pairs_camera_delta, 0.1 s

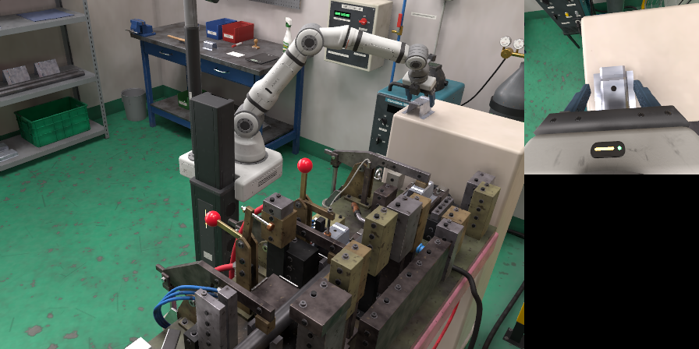R 606 -283 1783, 32 55 77, 75 35 -56, 80. Base. Camera 1933, 2 -86 -51

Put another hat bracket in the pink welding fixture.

position x=+7 y=+13 z=+13 rotation rx=+0.0 ry=+0.1 rz=-0.1 | base forward=+0 left=+0 turn_left=+0.0
